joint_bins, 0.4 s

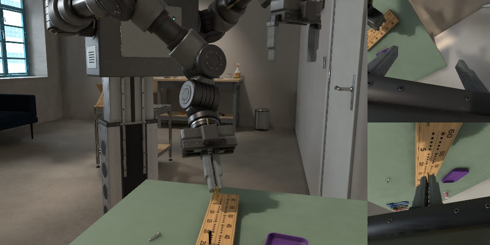R joints 95 -5 -135 83 -58 -27 -155, 643 -95 66, 61 -20 -77, 37 93 5, 4. L joints 116 8 -112 69 -83 30 147, 607 137 318, 0 0 -100, 0 100 0, 110. Torso joints 779. Camera 1161 -454 296, -86 48 -17, 49 87 0

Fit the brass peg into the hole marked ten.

122 129 136 121 121 123 117 1 130 128 128 127 126 130 126 255 123
